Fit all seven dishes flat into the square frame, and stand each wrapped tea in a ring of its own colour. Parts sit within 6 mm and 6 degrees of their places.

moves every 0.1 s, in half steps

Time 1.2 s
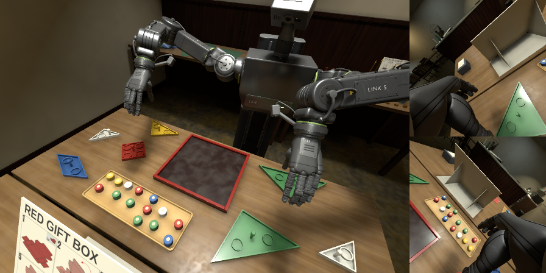C539 R453581386500600500472500404080t513490603i518589604m503590605r489590602l476588586e462541484 L554586317500600500528500596081t513510603i518411604m503410605r489410602l476412586e635534355

R504498502 L504498502
R502494501 L504494502
R502482501e499486497 L504484502e498486499
R502466501e498468499 L502468501e498470499
R503450504e498454499 L502450501e498454499
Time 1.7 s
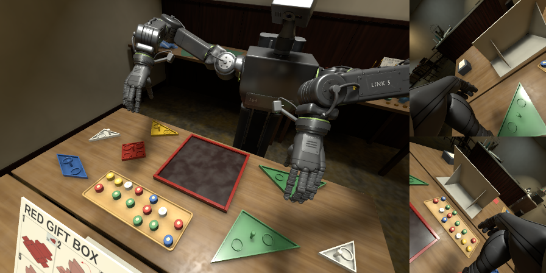C539 R453578386500600500472500404080t513490603i518589604m503590605r489590602l476588586e462539484 L554583317500600500528500596081t513510603i518411604m503410605r489410602l476412586e635532355

R503438504e498450499 L504438502e497446501
R504438502e499450497 L503438504e499446502
R504446502e499452497 L504446502e498452499
R504450502e499454497 L502450501e498454499
R504452502e498454499 L502452501e498454499
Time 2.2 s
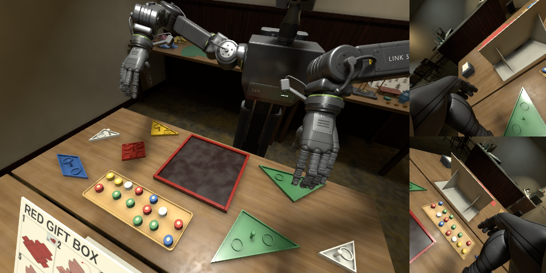C539 R453565386500600500472500404080t513490603i518589604m503590605r489590602l476588586e462527484 L554570317500600500528500596081t513510603i518411604m503410605r489410602l476412586e635520356

R504450502e499454497 L502450501e498452499
R504450502e499454497 L504452502e498452499
R503452504e499454497 L504454502e498454499
R501456503e498454499 L504456502e499456497
R502466501e498454499 L504464502e497458496
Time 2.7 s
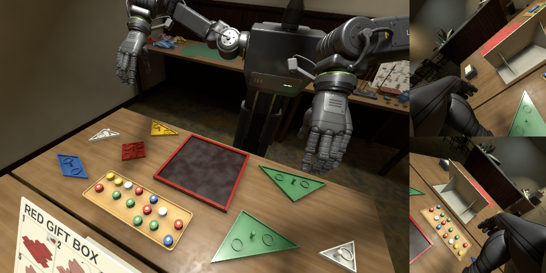C539 R453555387500600500472500404080t513490603i518589604m503590605r489590602l476588586e462517484 L554560317500600500528500596081t513510603i518411604m503410605r489410602l476412586e635509356

R504480502
R504492502
hold
hold
hold
hold
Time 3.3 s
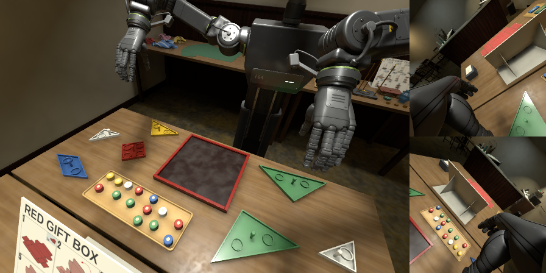C539 R453553386500600500472500404080t513490603i518589604m503590605r489590602l476588586e462513484 L554558317500600500528500596081t513510603i518411604m503410605r489410602l476412586e635506355

B500495498
B501485493
B501473488
B501462484
B502454480
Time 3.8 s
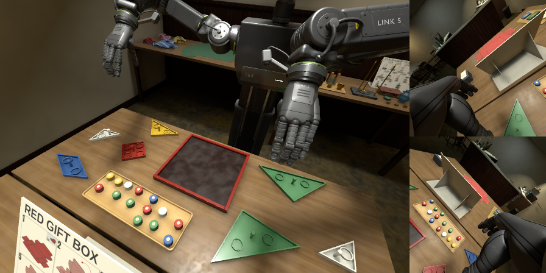C539 R439553395500600500468500405080t513490603i518589604m503590605r489590602l476588586e453513491 L536558321500600500531500595081t513510603i518411604m503410605r489410602l476412586e621506356

B502449477
B501446476
B501446476
B502449477
B502454480
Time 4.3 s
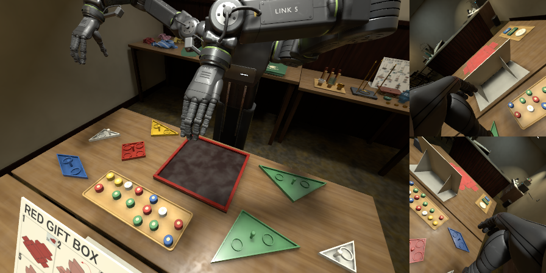C539 R407553415500600500461500408080t513490603i518589604m503590605r489590602l476588586e429513510 L498558333500600500539500592081t513510603i518411604m503410605r489410602l476412586e584506361

B501461483
B501470487
L509498500 B501481491
hold
hold
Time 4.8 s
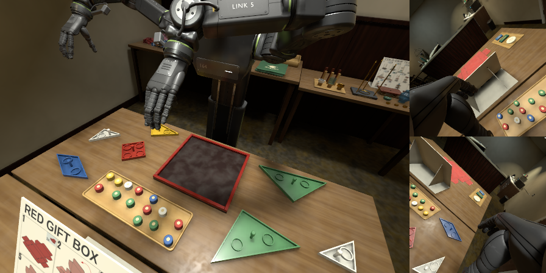C539 R392554426500600500457500410080t513490603i518589604m503590605r489590602l476588586e417513520 L479558340500600500543500590081t513510603i518411604m503410605r489410602l476412586e567506365

hold
hold
hold
hold
hold
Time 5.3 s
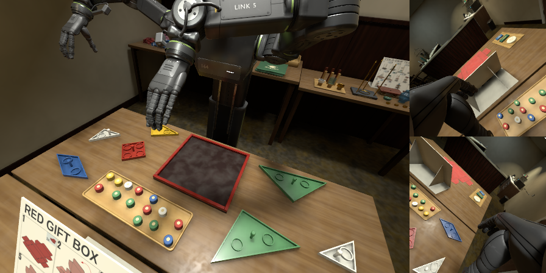C539 R393553425500600500457500410080t513490603i518589604m503590605r489590602l476588586e418513520 L480558340500600500543500590081t513510603i518411604m503410605r489410602l476412586e567506365

hold
hold
hold
hold
R501498503
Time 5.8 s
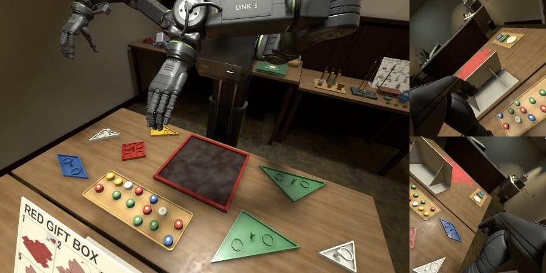C539 R393553425500600500457500410080t513490603i518589604m503590605r489590602l476588586e418513520 L480558340500600500543500590081t513510603i518411604m503410605r489410602l476412586e567506365

hold
R504498502 Li499500500m500506500r500501500
Li498500500m500528495r500517501l501507503
Li496500500m501547477r501544489l503531505
Li496500500m502542464r502552464l506551488
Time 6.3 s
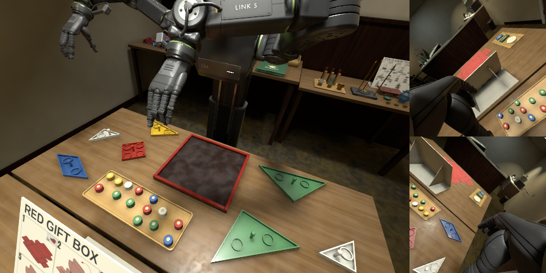C539 R393553425500600500457500410080t513490603i518589604m503590605r489590602l476588586e418513520 L480558340500600500543500590067t513510603i515411604m503450591r490444597l478434591e567506365

Lm503523467r502535457l505545464
Lr501512467l504521461
Lm500502493l500503477
Lm500500495r500500496l500500495
Lm500500497r500500498l501500498
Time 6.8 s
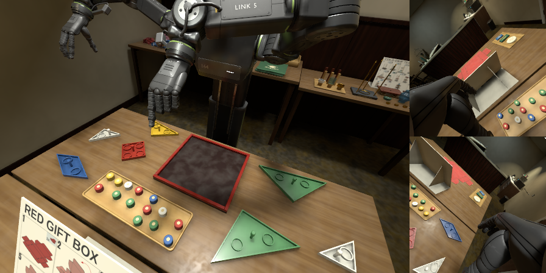C539 R393553425500600500457500410080t513490603i518589604m503590605r489590602l476588586e418513520 L480558340500600500543500590060t513511603i513412604m505464564r491467557l482468552e567506365

Ri499500500m500494500r500499500
Ri497500500m500472495r500483501l501493503
Ri496500500m501453477r501456489l503469505 Ll500500499
Ri496500500m502458464r502448464l506449488
Rm502477467r502466456l505455464
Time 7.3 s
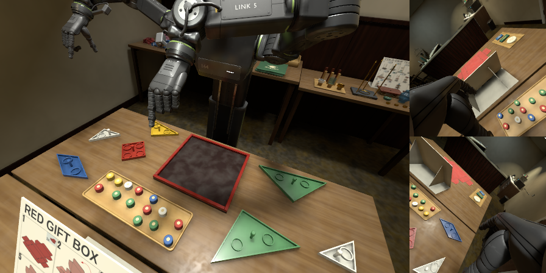C539 R393553425500600500457500410062t513490603i513589604m505540577r491538579l479543583e418513520 L480558340500600500543500590060t513511603i513412604m505464563r491467555l482468550e567506365

Rr501488469l504479461
Rm500498493r501499489l500497477
Rm500500495r500500498l500500494
Rr500500496l500500498
Rm500500498 L499510506499502497500
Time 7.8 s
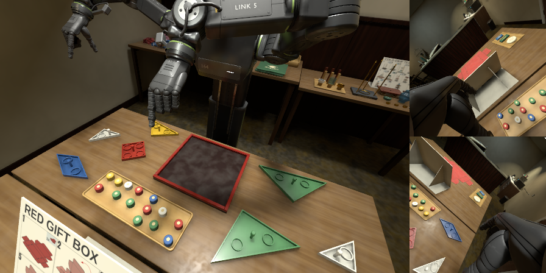C539 R393553425500600500457500410061t513489603i513589604m505537562r492534557l482532551e418513520 L480558340500600500543500590060t513511603i513412604m505464563r491467555l482468550e567506365

Rr500500498 L488536516499510493500
L473574534498522486500e460544486
L457614557498534481500e441574479
L444648589498546477500e424604479
L437672623498556477500e411630486
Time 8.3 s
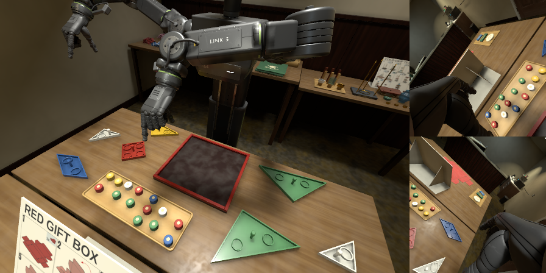C539 R393553425500600500457500410061t513489603i513589604m505536562r492534556l482532550e418513520 L472581351514599497562494578060t513511603i513412604m505464563r491467555l482468550e557517362

L432680661501566480500e404650501
L433674696503570488500e406668520
L438654728508572497500e412676540
L446624744512568508500e422674561
L455588744513562515500e435662575
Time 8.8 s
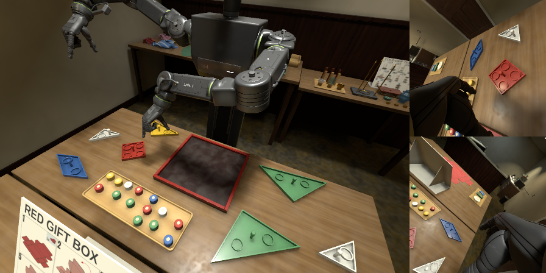C539 R393553425500600500457500410061t513489603i513589604m505536562r492534556l482532550e418513520 L457616398516598492593487535060t513511603i513412604m505464563r491467555l482468550e536553367

L463552731515552520500e449644584
L472522699517540521500e462620584
L480502659515530520500e474590574
L487492611512520517500e484562557
L494492564e492536536
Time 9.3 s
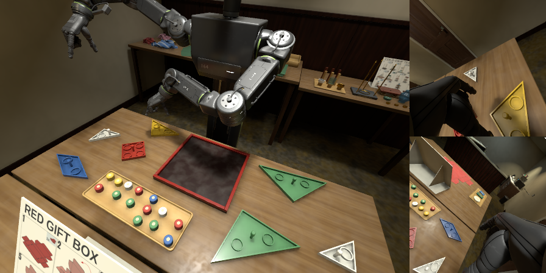C539 R393553425500600500457500410061t513489603i513589604m505536562r492534556l482532550e417513520 L450620436502600499600498509060t513511603i513412604m505464563r491467555l482468550e528578384

L500496529
hold
hold
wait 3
L504498500
hold
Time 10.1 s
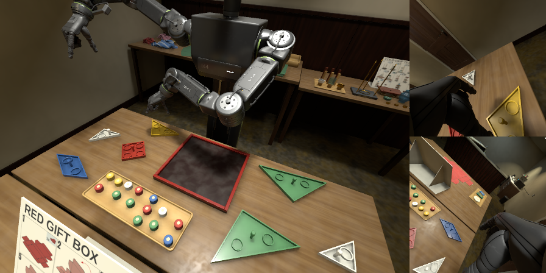C539 R393553425500600500457500410061t513489603i513589604m505536562r492534556l482532550e417513520 L450620438501600500600499508060t513511603i513412604m505464563r491467555l482468550e527580386

hold
hold
R490510493500498500500t500504501i500491501 L504508502499496502500t500496501i500505501
R472524480500494500500t500510501i500486501 L504522502499492502500t500490501i500510501e509528518
R444544460500488500500t500511501i500485501 L502546501499484502500t500488501i500512500e520558536
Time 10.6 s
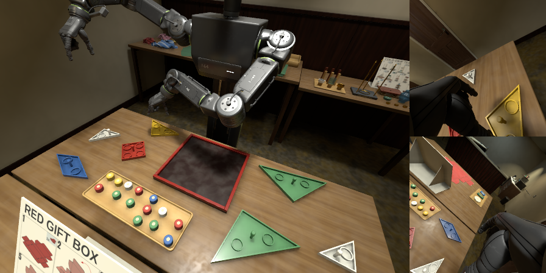C539 R389556423500600500459500409048t513496605i513577605m505536562r492534556l482532550e416515518 L451622438500600500599500511049t513504605i513421606m505464563r491467555l482468550e528582387

R423560443499482502500t500513500i500487500 L502564501502480501500t500487500i500508499e529574551
R417568436499482502500t500512500i500487500 L502562501500484500500t500488500i500509499e530568550
R426568436499484502500t500512500i500488500e448696400 L504548502t500488500i500512500e525550541
R437570432500486500500t500512500i500488500e468666391 L504534502499496502500t500488500i500513500e519534529
R454574410500480500500t500510500i500495500e481608382 L504520502t500490500i500512500e512520517
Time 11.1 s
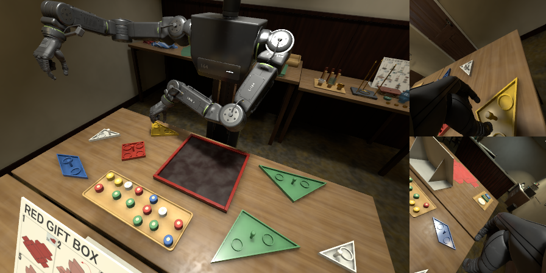C539 R372571409501600500471500404020t513515605i513558605m505536562r492534556l482532550e403547500 L450634438500600500598500520022t513485605i513438605m505464563r491467555l482468550e534595396

R473580390501476503500t500509500i500495500e490572376 Lt500492500
R495582376500476504500t500501500i500498500 Lt500492500
R514582374498478504500t500503499i501492499m500500499r500500499l500500499 Lt500497500i500503500
R530584377498478504500t500502500i500498500m500500501 Lt500498500i500501500
R536584391498480504500t500504500m500500501 Lt500496499i500505499m500500499
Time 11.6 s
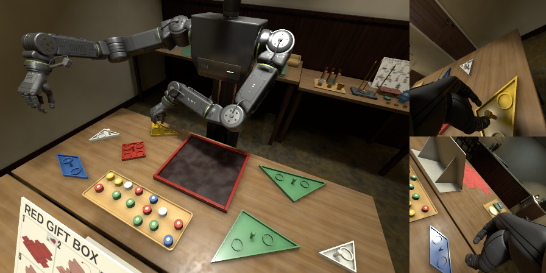C539 R371589384501600500488501401011t513520604i513553605m505536562r492534555l482532550e404562472 L450634437499600500598501520011t513478605i513445605m505464563r491467555l482468550e535596397

R533588421498486504500t499504500l501500500 L504498502t500498500i500501500m499500500
R524588449499492502500t500503499i500497499m500500499 Lt500496499i500503499m500500499
R513592477499496502500t499500500i499500500m500501500 Lt500501500i500498500m500500501
R508590493t500501500i500498500 Lt500501500i500499500
R504592500t501506499i501494499m500500499r500500499l500500499
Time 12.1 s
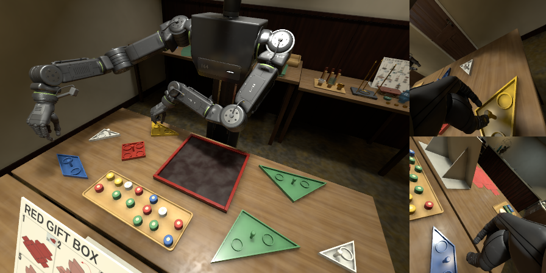C539 R376611373500600500495500400008t512524604i513553605m505537562r492534555l482533550e409570462 L451634438499600500598501520008t513476604i513446605m505464563r491467555l482468550e535596397

R504590500t500501500i500501500m500499500r500500501l500500501
R502592501r500500501l500500501
R504588502m500500501
R504574502
R504556502
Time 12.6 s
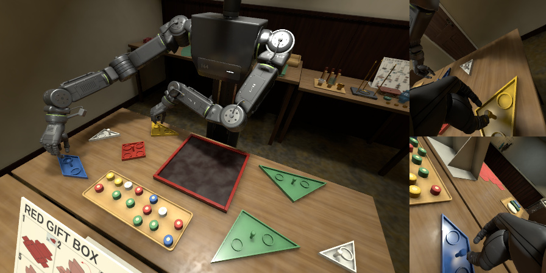C539 R376631373500600500495500400008t512525604i513554605m505536563r492534556l482533550e413577459 L451634438499600500598501520008t513476604i513446605m505464563r491467555l482468550e535596397

R504534502
hold
R502502501
hold
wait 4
R505496503
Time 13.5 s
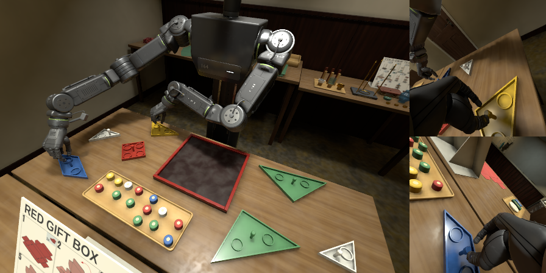C539 R376634373500600500495500400008t512525604i513554605m505536563r492534556l482533550e414579458 L451634438499600500598501520008t513476604i513446605m505464563r491467555l482468550e535596397

R507494503
hold
hold
hold
L502504501
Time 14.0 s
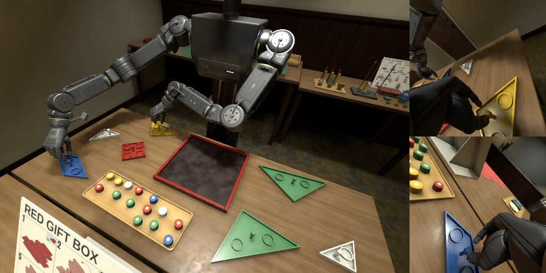C539 R376634373500600500495500400008t512525604i513554605m505536563r492534556l482533550e414579458 L451634438499600500598501520008t513476604i513446605m505464563r491467555l482468550e535596397

L502512501
L502522501e507514514
L503528499t500498500e513524524
L503526499t500496500i500503500e514522522
L504520502500500500500
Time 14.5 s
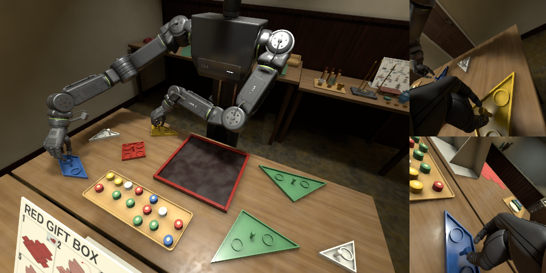C539 R376634373500600500495500400008t512525604i513554605m505536563r492534556l482533550e414579459 L450639437499600500598500520005t513473604i513447605m505464563r491467555l482468550e537599400

L504510502t500496500
Lt500496500i500503500
Lt499500500
Lt500498499m500500499
Lt501493498i501507498m500500498r500499498l500499498
Lt501490497i501508497m500500497r500500497l501500498
L502492501i501508497m500500497l501500498
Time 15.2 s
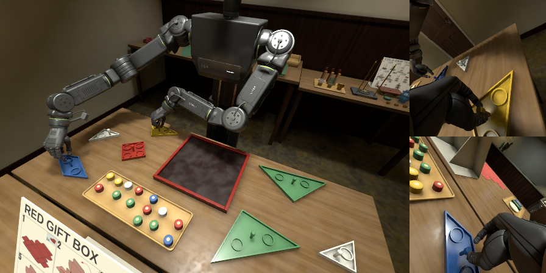C539 R376634373500600500495500400008t512525604i513554605m505536563r492534556l482533550e414579458 L451640437500600500598500520002t513471604i513450605m505464561r491466554l482467549e537600400

L504480500500502500500t501489497i502509497m500500497r500500498l501500498
L511454496500514500500m500500497r500500498
L522432491500528500500i502510497r500500498l500500498
L535434483501546498500t501489496m500500497r500500498l500500498
L547450476502560496500i501511496r500500498
